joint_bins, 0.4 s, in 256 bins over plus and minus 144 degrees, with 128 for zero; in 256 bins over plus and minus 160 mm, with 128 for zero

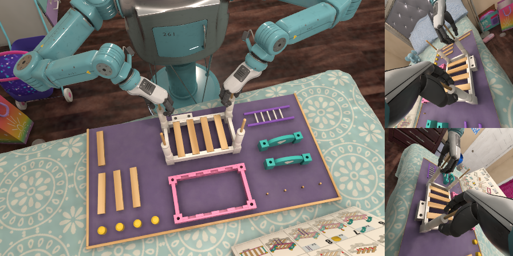R joints 89 50 -58 129 79 -75 17, 477 -117 175, 0 0 -100, 54 84 0, 33, tips 15 23 124, 24 70 125, 6 71 125. L joints 116 56 -91 128 86 -55 16, 478 120 167, 0 0 -100, -51 86 0, 23, tips 14 -28 124, 24 -67 125, 6 -66 125. Torso joints 121. Base. Camera 916 -65 876, -45 5 -89, 18 98 -3

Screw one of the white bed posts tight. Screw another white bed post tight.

127 127 128 124 135 129 113 80 128 129 128 128 127 128 128 127 128 129 122 127 136 108 111 174 81 128 130 128 128 127 128 128 127 128 128 128 128 128
